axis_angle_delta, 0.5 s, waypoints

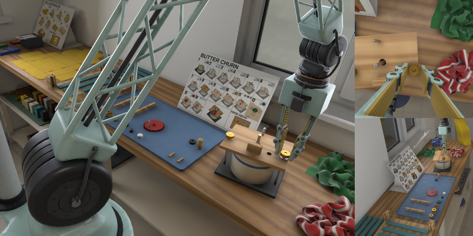R 652 -222 169, -1 0 -100, -2 -100 0, 35. Base. Camera -148 -395 716, 67 53 -53, 65 -76 7

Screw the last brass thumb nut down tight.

position: 0.0 0.0 0.0; rotation: 0.01 -0.01 1.00 45.8
base: 0.0 0.0 0.0
